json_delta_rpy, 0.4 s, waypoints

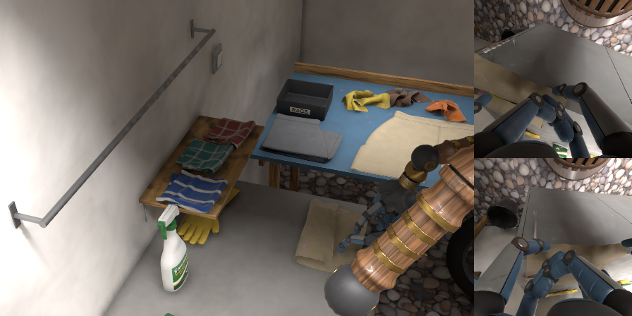R 315 -236 924, 37 17 -92, 57 74 36, 90, tips 0 -20 177, -25 0 112, 0 90 179, 17 0 145. L 324 -38 913, 39 -16 -91, -80 42 -42, 82, tips 0 12 177, -26 0 110, 0 -90 179, 17 0 141. Base. Camera 279 1205 2206, 27 -76 -59, -95 -32 -1

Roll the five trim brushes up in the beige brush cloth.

{"right": {"position": {"x": -1.2, "y": 4.6, "z": 1.7}, "rotation": {"roll": -1.2, "pitch": 1.2, "yaw": 2.3}, "thumb": {"thumb_x": 0.0, "thumb_y": 0.1, "thumb_z": 0.0}, "index": {"index_x": -0.9, "index_y": 0.0, "index_z": 2.1}, "middle": {"middle_x": 0.2, "middle_y": -0.1, "middle_z": 0.6}, "ring": {"ring_x": 7.9, "ring_y": 0.0, "ring_z": -10.6}}, "left": {"position": {"x": 0.6, "y": 4.4, "z": 0.8}, "rotation": {"roll": -1.9, "pitch": 2.0, "yaw": 5.2}, "thumb": {"thumb_x": 0.0, "thumb_y": -0.3, "thumb_z": 0.1}, "index": {"index_x": -0.4, "index_y": -0.1, "index_z": 3.5}, "middle": {"middle_x": 0.3, "middle_y": 0.5, "middle_z": 0.1}, "ring": {"ring_x": 7.3, "ring_y": 0.0, "ring_z": -10.5}}}
